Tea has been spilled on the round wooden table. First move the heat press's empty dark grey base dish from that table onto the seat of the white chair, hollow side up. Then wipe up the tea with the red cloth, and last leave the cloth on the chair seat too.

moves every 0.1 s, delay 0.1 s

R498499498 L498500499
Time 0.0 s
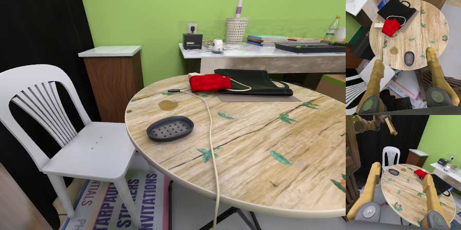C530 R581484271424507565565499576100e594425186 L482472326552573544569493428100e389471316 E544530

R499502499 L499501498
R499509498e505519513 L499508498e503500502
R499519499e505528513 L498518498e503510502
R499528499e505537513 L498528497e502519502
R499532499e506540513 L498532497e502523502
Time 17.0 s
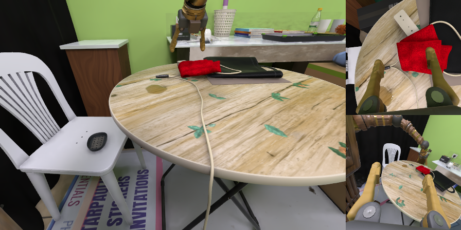C531 R578485279419507558558499581100e599426195 L510522407492584554599500514099e459448327 E540530

L497498499
hold
hold
hold
hold
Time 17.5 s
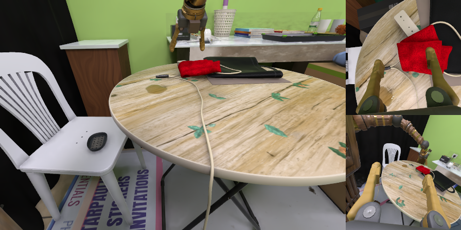C531 R578485279419507558558499581100e599426195 L510522408492584554599500514099e459448328 E540530

L496507500500500500494
L496516503500500500490
L495526505
L496530506
L496532505
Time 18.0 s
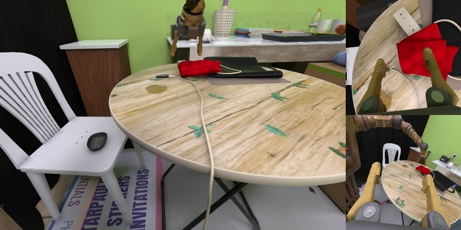C531 R578485279419507558558499581100e599426195 L510528409492584554599500514089e460451328 E540530

L496532503
L497529501
L497524500
L498515499
hold
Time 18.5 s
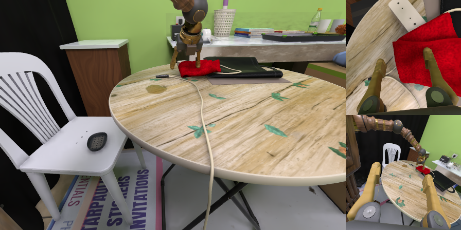C531 R578485279419507558558499581100e599426195 L509539411492584554599500514089e463459330 E540530

hold
hold
hold
L497499497500500500460
L497499497500500500460
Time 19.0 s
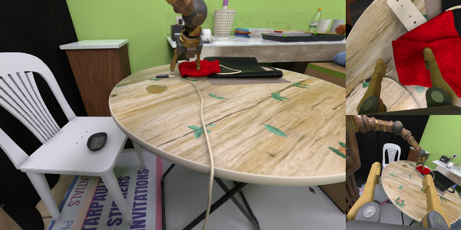C531 R578485279419507558558499581100e599427195 L509541412493584554599500514090e463461330 E540530

L498498497500500500460
L498498497501500501460
L498498497501500501490
L498499497501500501490
L497499497500500500490
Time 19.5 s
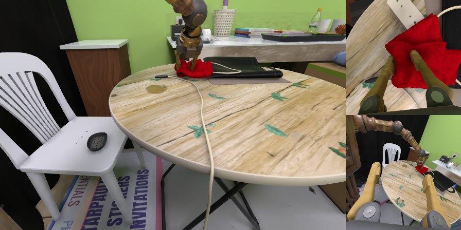C531 R578485279419507558558499581100e599426195 L509541412492584554599500514040e463461330 E540530

L498499497500500500490
L497499497500500500490
L498498497500500500490
L498499497500500500490
L498498497501500500491
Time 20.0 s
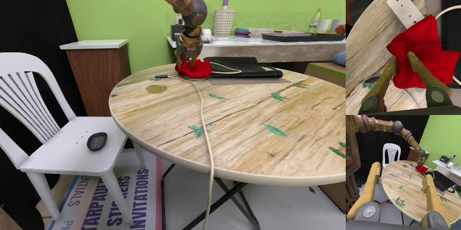C531 R578485279419507558558499581100e599426195 L509541412492584554599500514020e463461330 E540530

L498499497501500500490
L498498497501501500492
L498498497500501500492
L497498497500500500492
hold
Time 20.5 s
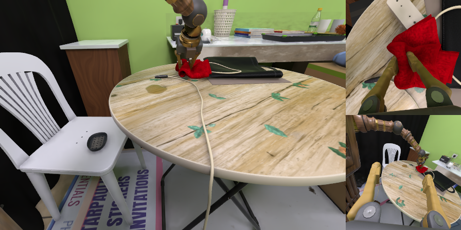C531 R578485279419507558558499581100e599426195 L509541412493584554599500513015e463461330 E540530

hold
hold
hold
hold
L499499496
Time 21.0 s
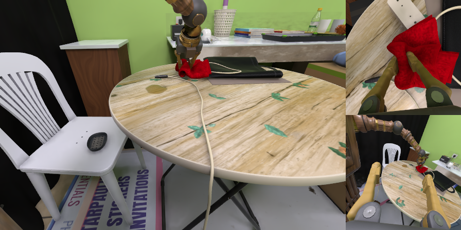C531 R578485279419507558558499581100e599426195 L509541412493584554599500514015e463461330 E540530

hold
hold
hold
L498499497
L498497497
